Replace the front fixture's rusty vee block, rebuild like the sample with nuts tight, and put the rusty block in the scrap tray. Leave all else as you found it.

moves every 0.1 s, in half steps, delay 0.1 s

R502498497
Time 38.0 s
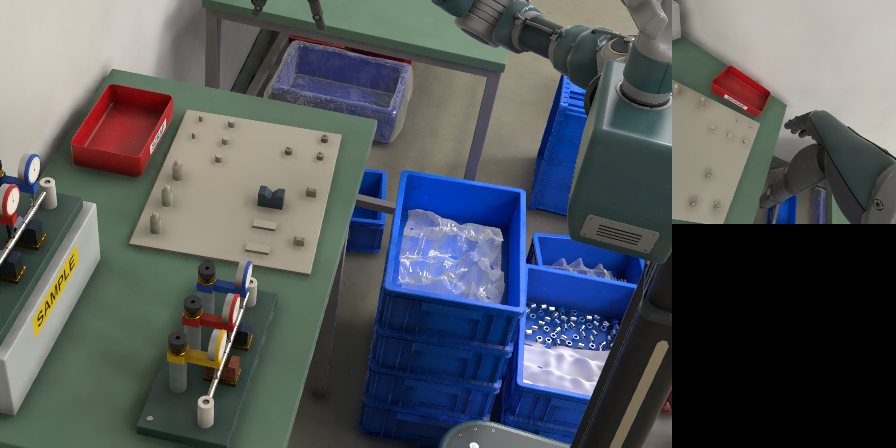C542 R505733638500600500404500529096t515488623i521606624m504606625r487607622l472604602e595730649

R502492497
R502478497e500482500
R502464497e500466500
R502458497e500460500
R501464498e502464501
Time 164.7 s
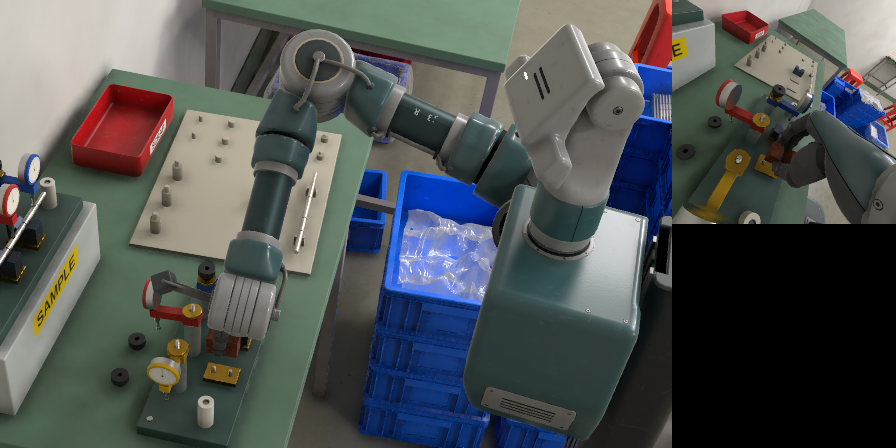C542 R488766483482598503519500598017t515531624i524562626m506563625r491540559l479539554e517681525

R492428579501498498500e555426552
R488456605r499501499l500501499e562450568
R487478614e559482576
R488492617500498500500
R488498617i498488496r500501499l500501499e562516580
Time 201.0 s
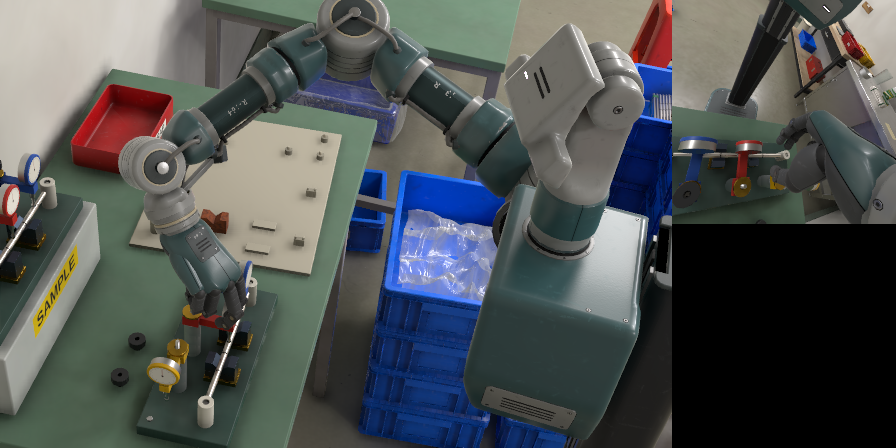C542 R482756479498600504566505425032t514524624i524570625m507571625r490540564l479540558e525680539

R459500433503592502500t501499500r500500502l500500502
R462500432505590503500r500500501l500500501
R462500435505586503500
R472504450504570505500
R483510471504550505500
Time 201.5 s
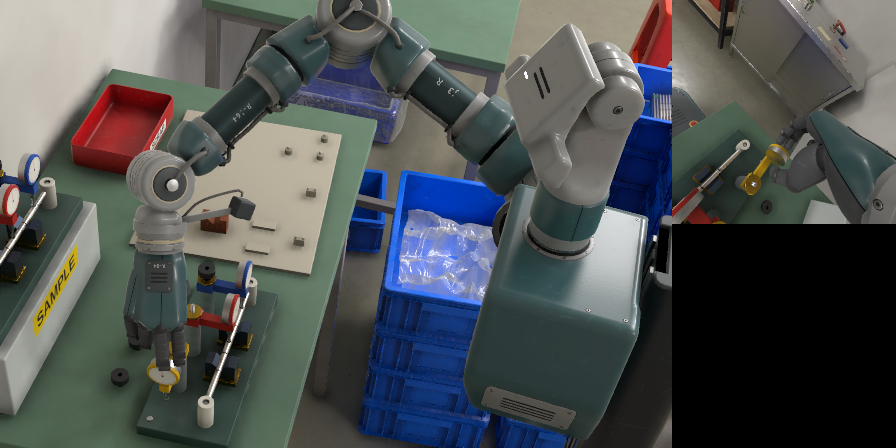C542 R472756463502599510493510401033t515523624i524570625m507571625r490540566l478539560e525670531

R494508487502528504500
hold
hold
R503516499t500502500i500498500m500498500
R503532499t500504500i500495500m500495500
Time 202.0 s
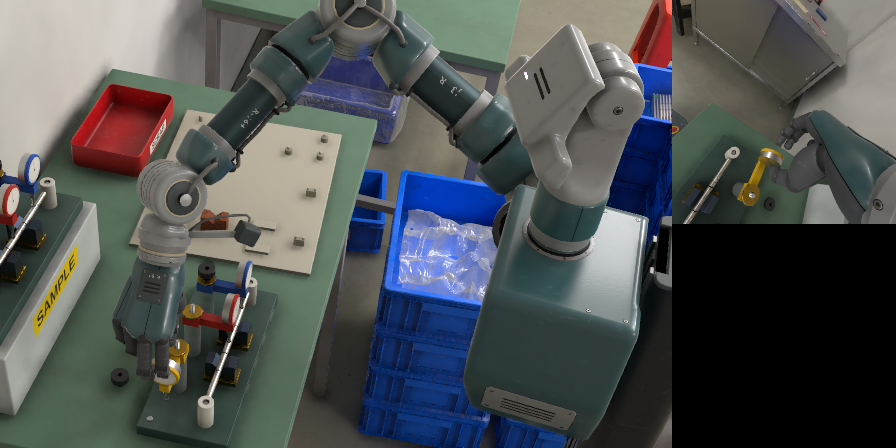C542 R471758462502599511481511403032t515523624i524570625m507570625r490540566l478539560e525668529

R503538499t500504500e487538511
R502534501t500504500i500495500m500495500e490536513
R502520501498500499500t500504500i500495500m500495500e494522506
Ri500495500m500495500e497508501
Rt500504500i500495500m500495500
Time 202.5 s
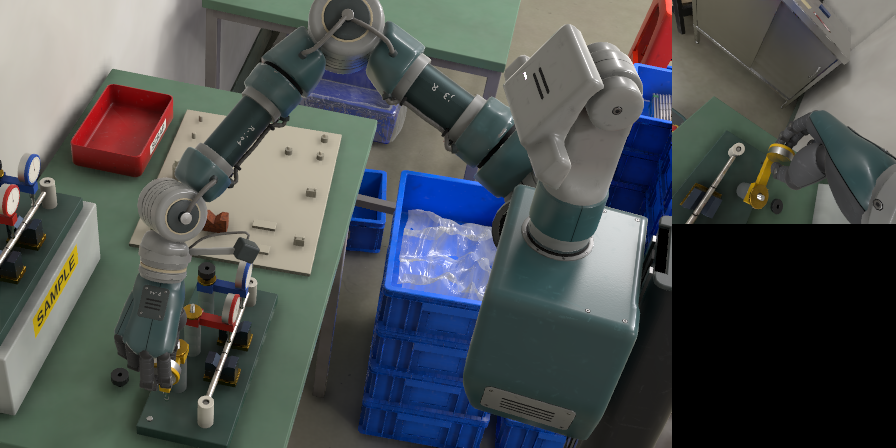C542 R471765462502599510481510402018t515529624i524562625m507562625r490540566l478539560e523673531

Ri500499500m500495500
Rt500504500m499500500
Rt499504500
Rt499504500
Rt500502499i499497499m500496499
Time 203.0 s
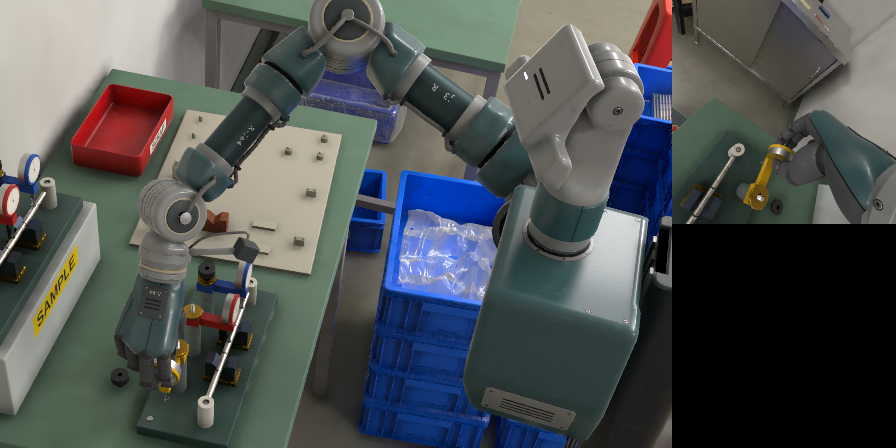C542 R471765462502599510481510402013t515534624i524562626m506562626r490540566l478539560e523673531

Rt501506498i499494499m500493498r500500498l501500498
Rt501510496i499492497m500491496r500500497
R503494502497500501500t501511497i499493498m500493497r500500497l501500497
R503490507492500502500t501512496m500493497r500500497
R501486505492500502500r500500497l501500498
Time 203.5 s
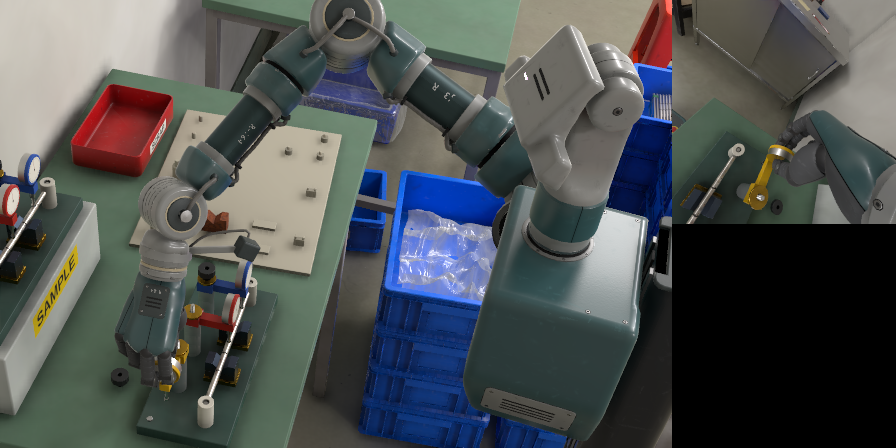C542 R471764463502600507481507402011t515533624i524559625m507559625r490540562l479539557e524674533

R502482501495500501500r500500497l500500498
R501480498r500500497l500500498
R502480497
R502486497m499494498r500501497l500501498
hold
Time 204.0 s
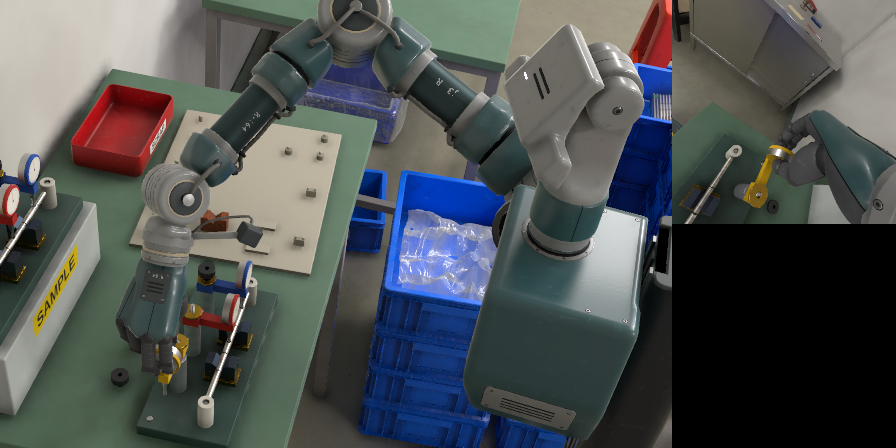C542 R471760463501600504481505402011t515533624i524559625m507559625r490540558l479540553e526673535

hold
R501498498r499501499l500501498
R502498497
R506498494502494501500
R510498492503484502500r500502499l500501500
R516498493503468502500
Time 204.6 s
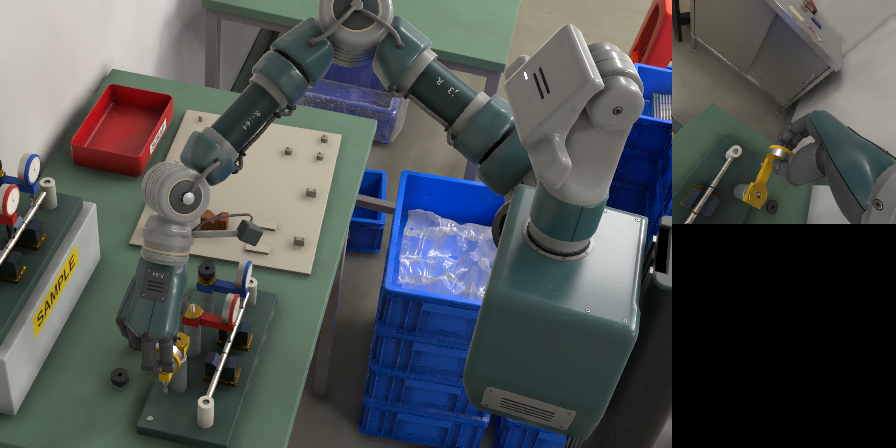C542 R472760463501600505484505401011t515533624i524559625m506559625r490541556l478541551e525673535

R523498497502454501500
R531498503501440498500
R536500506501430498500
R537500508500426500500
R535498512500424500500
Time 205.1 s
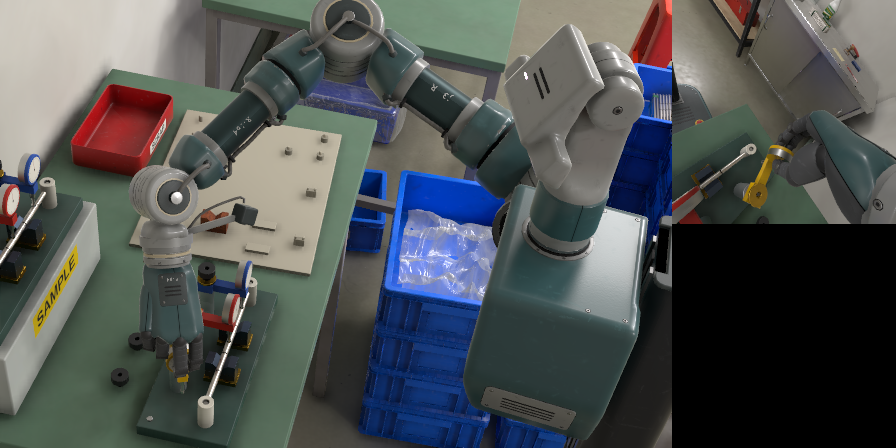C542 R479760464497600505536506407011t515533624i524559625m506559625r490543556l478542551e523682536

R532498517500424500500
R529500522501424498500
R524498526503424499500
R521498527502426501500
R515498525500438500500
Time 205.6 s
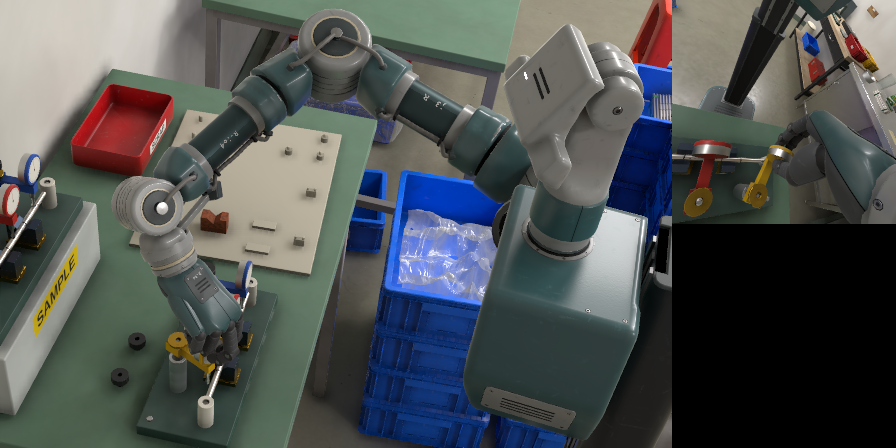C542 R486760470495600502588506453011t515533624i524559625m506559625r490543556l478542551e519685532

R511498521501450498500
R505498510503472499500
hold
hold
R501496498500500500500
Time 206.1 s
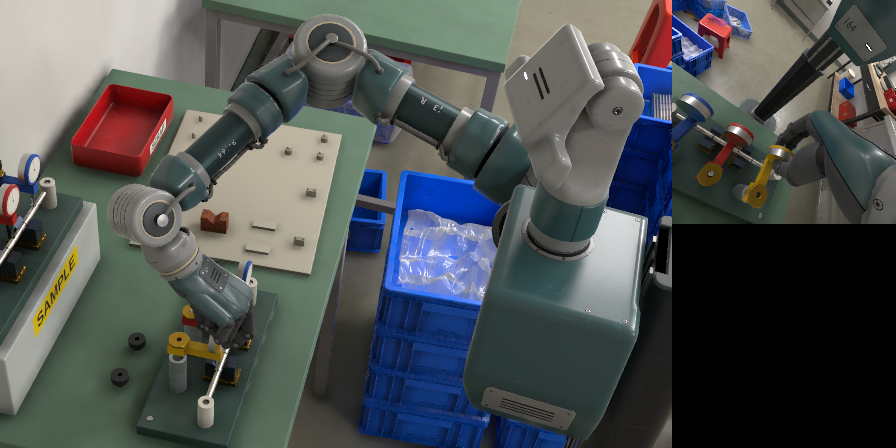C542 R488760474495600500598505482011t515533624i524559625m506559625r490543556l478542551e518686530

hold
R502496497
hold
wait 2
R500498500
R500500500
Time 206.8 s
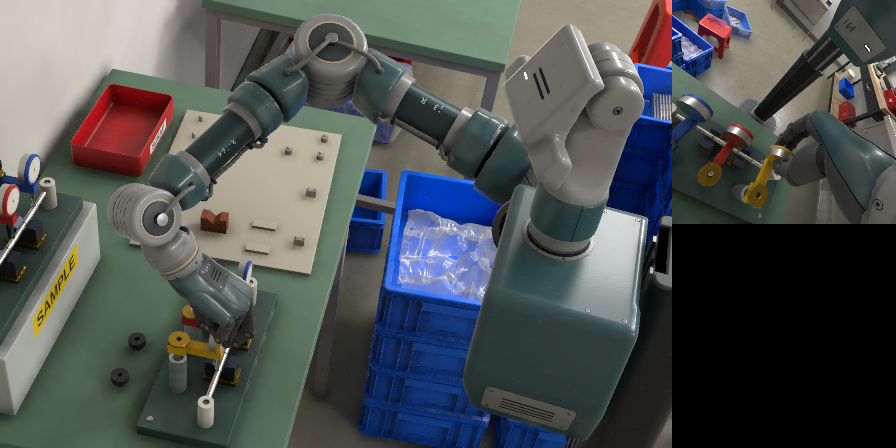C542 R488759474495600500598505482011t515533624i524559625m506559625r490543556l478542551e518685530

R500502500502500501500
R499504497
hold
R502500497
hold
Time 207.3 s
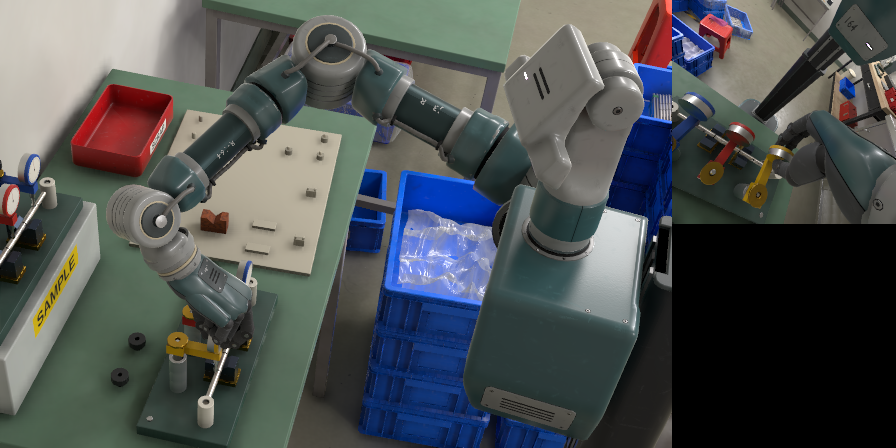C542 R488760474495600501598505482011t515533624i524559625m506559625r490543556l478542551e518686530

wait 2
R504500498500498500500
hold
R504502498
R502504497
R501506498
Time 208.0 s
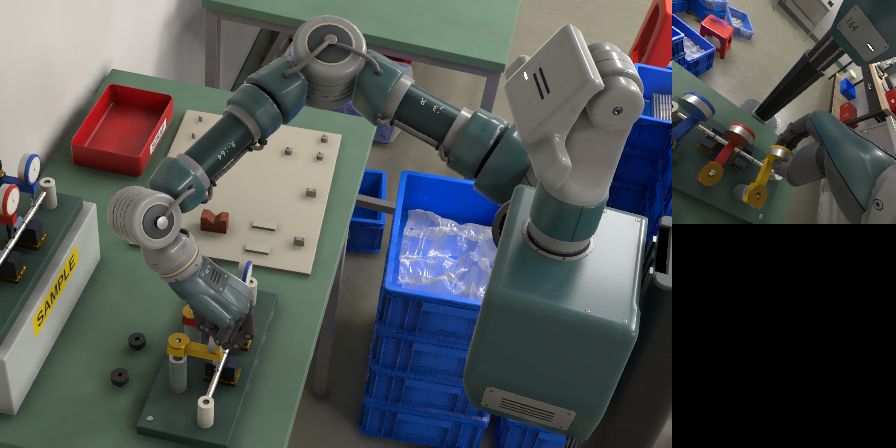C542 R488761475495600501598505483010t515533624i524559625m506559625r490543556l478542551e518686530

R501506498
R501508498
R501508498
R501510498
R502510497
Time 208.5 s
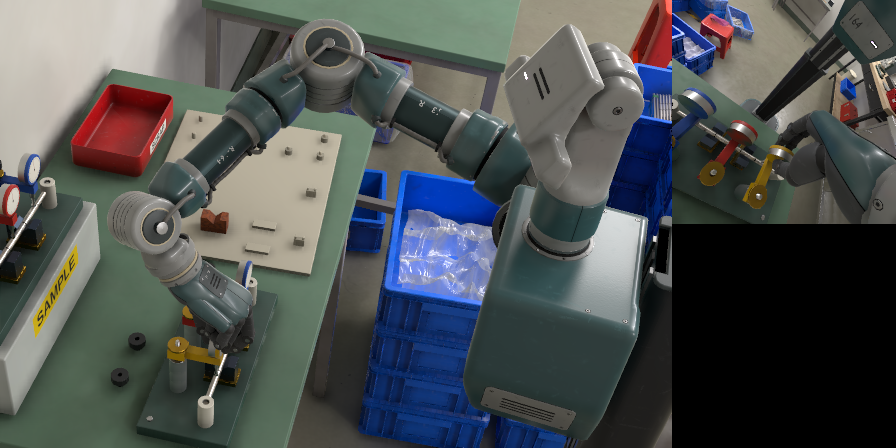C542 R488763475495600501598505483010t515533624i524559625m506559625r490543556l478542551e518688530

R502506497
hold
R501498498
hold
hold
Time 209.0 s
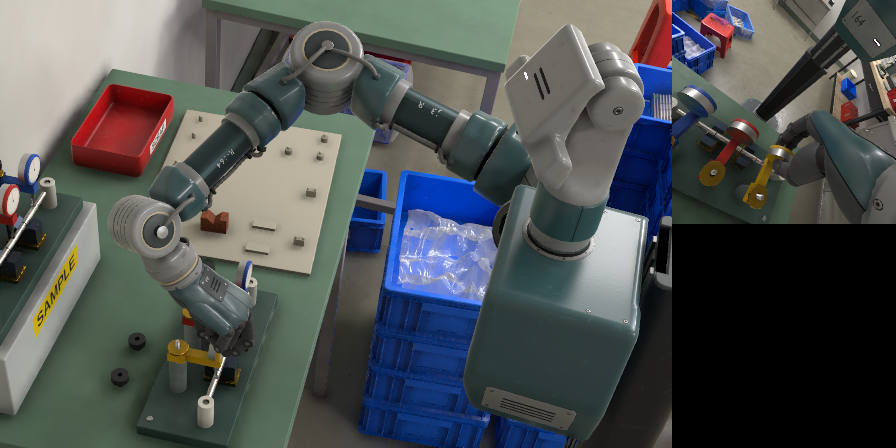C542 R488764475495600501598505483010t515533624i524559625m506559625r490543556l478542551e518688530

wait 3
R501500498t501507498i499497499m500497499
Rt500501500i500499500m500499500
Rt500499500i500501500m500501500
Rt500499500i500502500m500502500
R501498498t500498500i500502500m500502500
R502494497t500498500i500503500m500503500
R502480497t500492500i500508500m500508500r500499502l500499501
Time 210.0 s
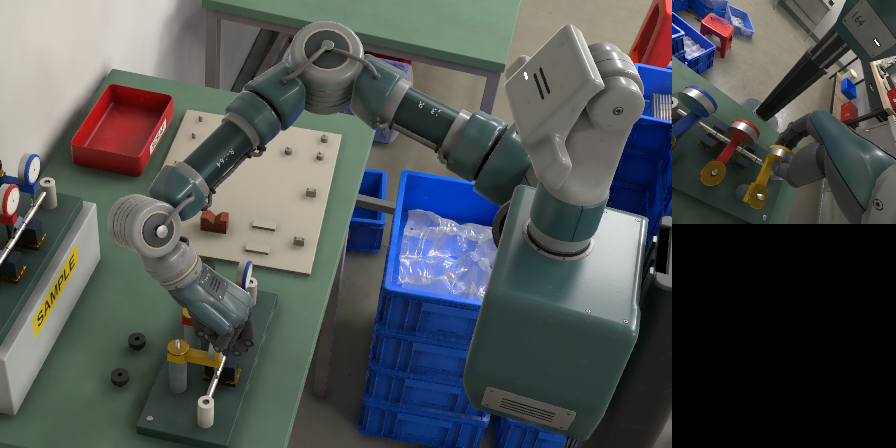C542 R488764475495600501598505483017t515530624i524562625m506562626r490543556l478542551e518688530

R502468497t500489500i500512500m500512500r500498506l501498505
R502464497r500499504l500499503
R502466497r500497504l501499505
R501478498r500498504l501499504
hold
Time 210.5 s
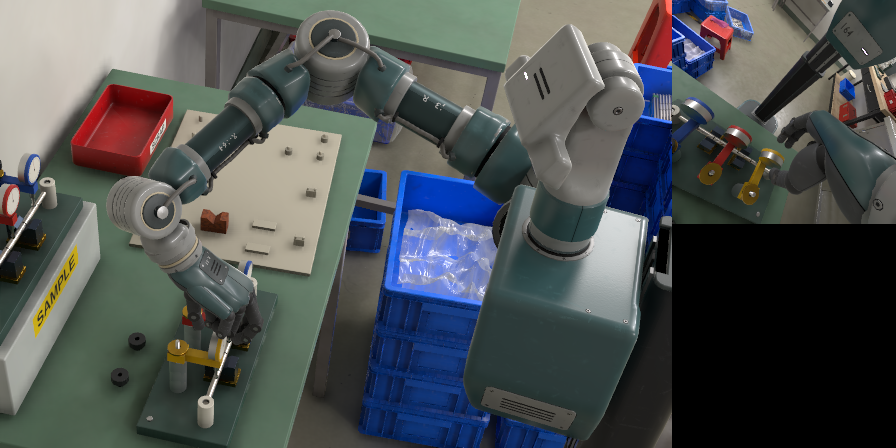C542 R488756475495600501598505483039t515520624i524574625m506574626r490539563l479540557e519684530

hold
R502500497r500501501l500500501
Rr500501501
Rt500496501i499505501m500496498
Rt500487502i497515502m499482487r500500501
Rt500477500i495525500m499473469
Rt500475498i494524497m500478461
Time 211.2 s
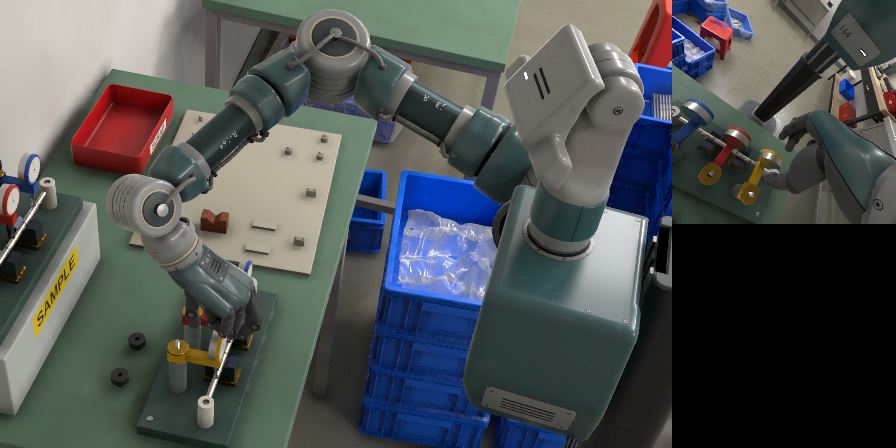C542 R488756475495600501598505483051t515506626i521591627m505554610r490540566l479539559e519684530

Rt500482497i494515496m501489469
hold
Rm500498493
Rm500500495
hold
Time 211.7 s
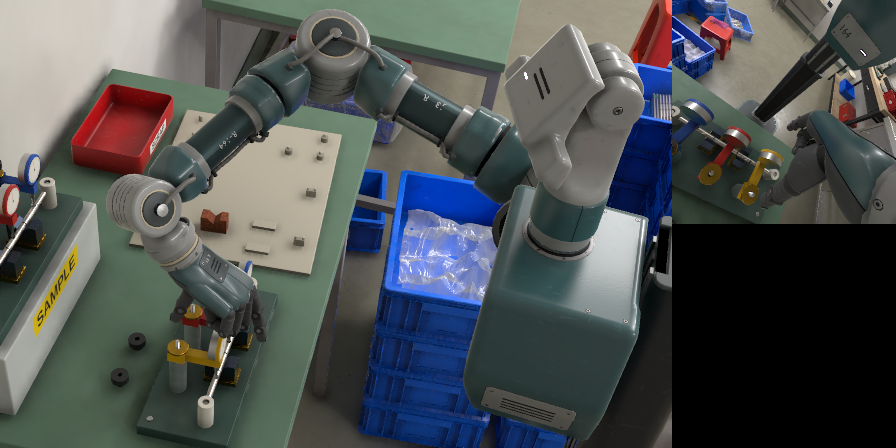C542 R488756475495600501598505483071t515488623i515606623m506543577r490540566l479539559e519684530

hold
R480500514500484500500t500506502i500494502
R455500531501464498500t500511501i500487502
R430500549503446499500t500515501i500483501
R416502561504432500500i500488500
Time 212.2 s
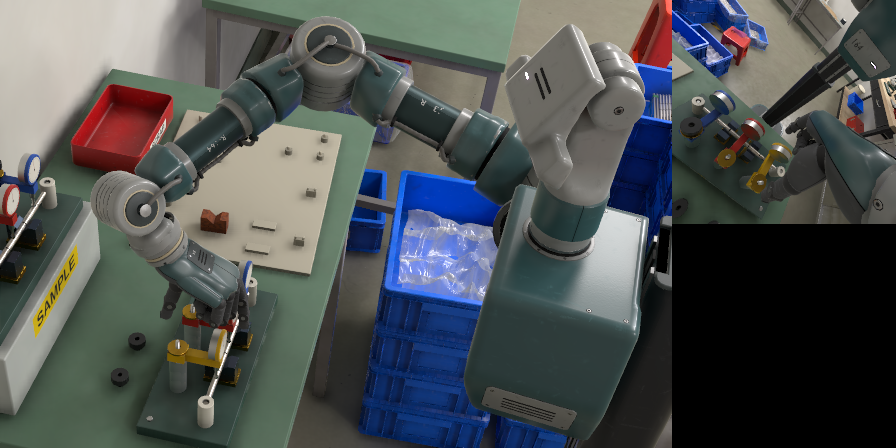C542 R479756481495600500600505506053t515500625i515592626m506544575r490540566l479539559e516686525

R411512565505420499500t500510500i500490500
R416528561505412499500t500511500i500488500
R431550552505408499500t500511500i500488500e480522455
R447572540505408499500t500510500i500494500
R467592524504412500500t500508500i500495500
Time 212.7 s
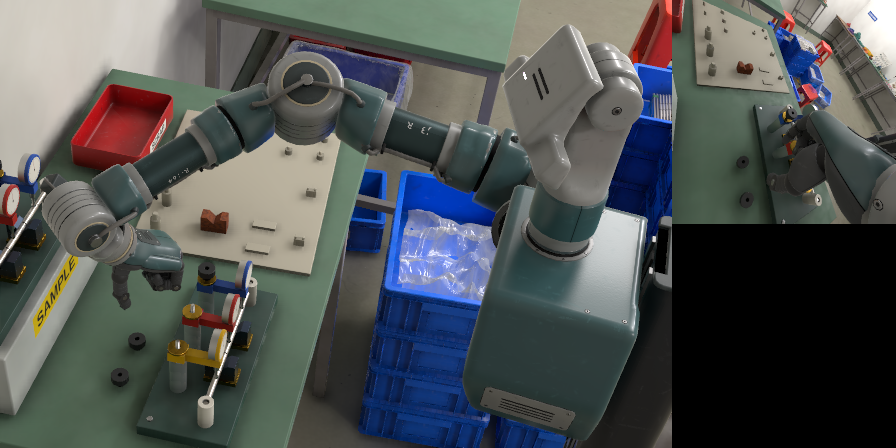C542 R458767496498600499565502576029t515516625i515576625m506543575r490540566l479539559e511692514

R483604513503420499500t500501499i500495499m500500499
R495590504503436499500t500499500i500498500e500542512
R500564500502454501500t501500500e502536515
R502534497499476502500t501506499i501496499r500500499e501524510
Rt500502500i500499500m500500501r500500501e501512505
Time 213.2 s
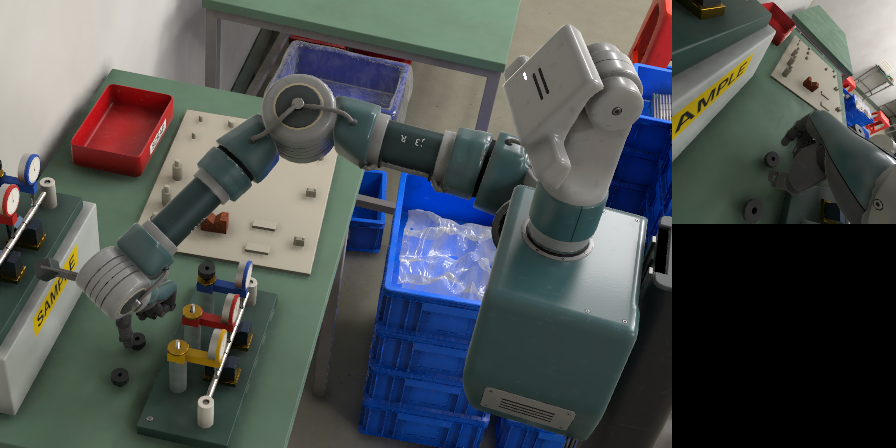C542 R456787498499600500520500598023t515520624i515572625m506543574r490540566l479539559e511701517

Rt500503500i500497500r500501500
Rt500506499i500494499m500500498r500501499l500500499
R501502498t500502500i500499500m500501500r499500500l501500500
R501510498502500501500t500503500i500497500m500500501r500500501l500500501
R501520498t499502501i499498501e498524496
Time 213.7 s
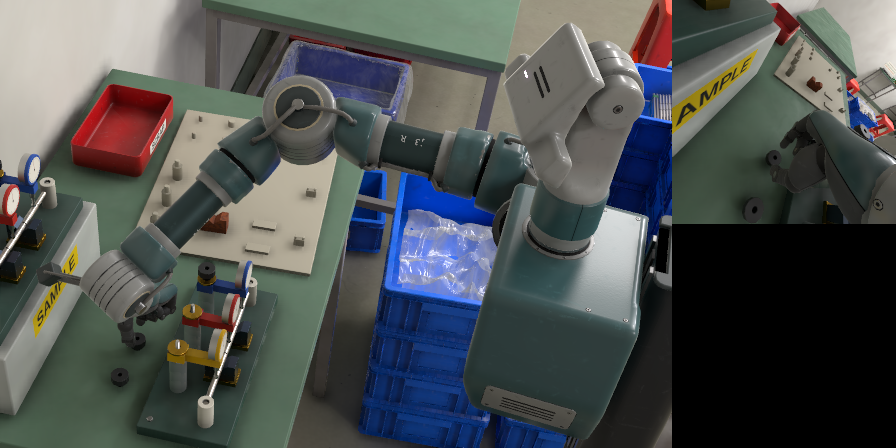C542 R456788498499600500520500598017t515524624i516569625m506543574r490540566l479539559e511702517

R500522500t500503500
R502520501501500498500t500504500i500496500e499528497
R503512499t500505500i500494500e499520497
Rt500501500i500498500e500516500
Rt501505499i501494498m500500499r500500499l501500499
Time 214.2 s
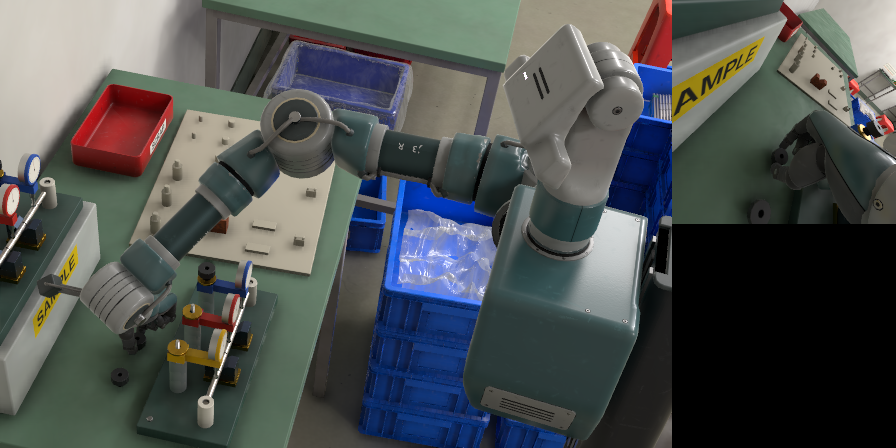C542 R456792499499600500519500598012t515527625i515565626m506543574r490541566l478539560e511707517

Rt501510497i502489496m500500497r500500497l501500497
Rt501513496i502488496
Rm500500497r500500497l501500497
Rt501513497i502488497m500500497r500500497
Rm500500497r500500497l500500498
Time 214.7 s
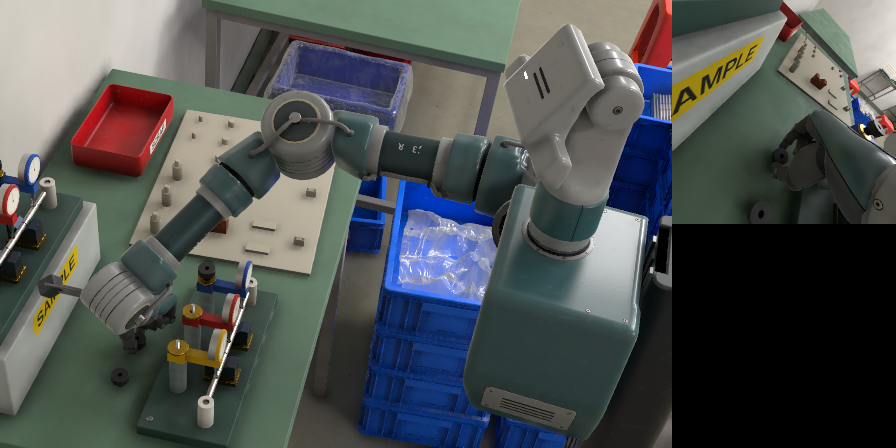C542 R456792499499600500519500598010t515528624i516564625m506543570r490540562l479539556e511707517

Rm500500497r500500497l500500498
R501496498
R501474498500488500500i501487496m500500497r500501497l500501498
R502450497500472500500
R502432497502444501500m500500497l500501498
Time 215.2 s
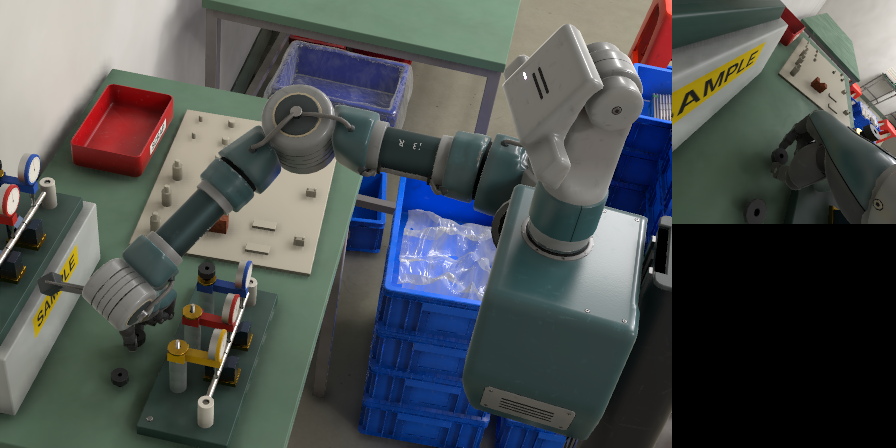C542 R456787498499600500510500600010t515528624i515564625m506543566r490541558l479540553e512702520

R504426498502420501500r499501498l500501498e528442562
R507424497501410498500e540446573
R509430496501408498500m500501498l500501499
R518440494500408500500r500502499
R530450490500408500500
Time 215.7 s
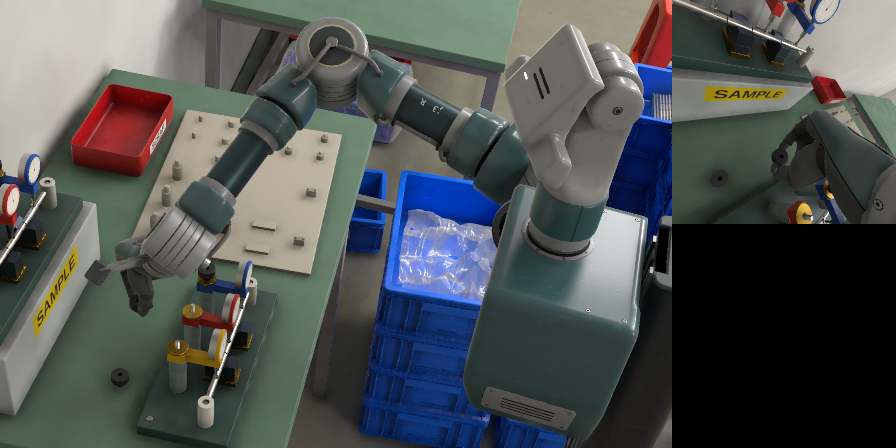C542 R458768498499600501434499575011t515528624i515564625m506544563r490542556l478542551e523686539

R541462487501408498500
R549472488501408498500
R558482486500410500500
R562490486498414499500e572490558
R552494487498430499500
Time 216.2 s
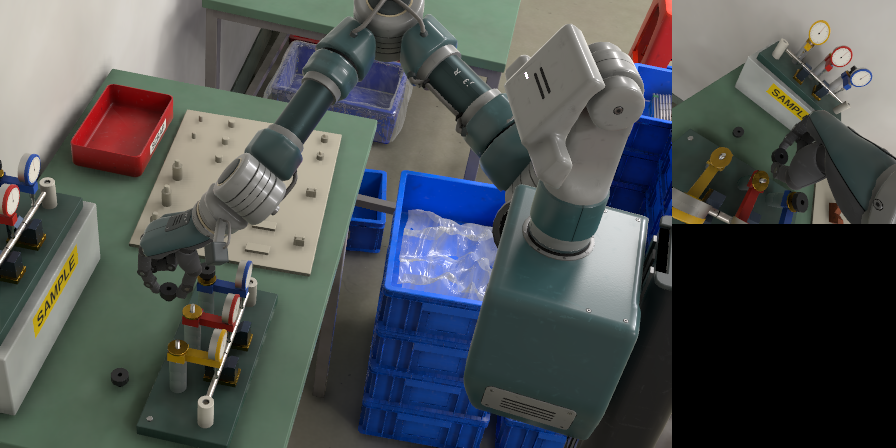C542 R472761495500600501400500500011t515528624i515564625m506544562r490543556l478542551e543680557

R540498489500448500500
R521502492500472500500
hold
hold
hold
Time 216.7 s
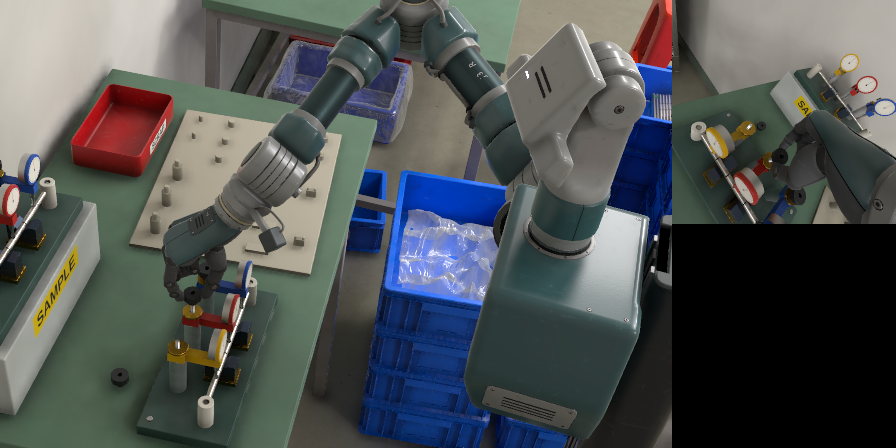C542 R477761494499600500403500476011t515528624i515564625m506544562r490543556l478542551e548680561

hold
R503502499
R503506499
R501508498
R501510498
R502510497
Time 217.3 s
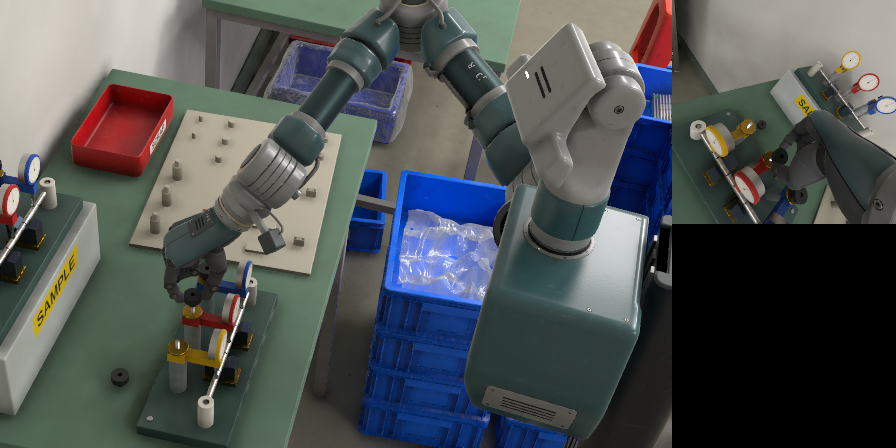C542 R477763494500600500403500476011t515528624i515564625m506544562r490543556l478542551e548681561

R502512497
R501510498
R501506498
hold
hold
R500502500501506498500
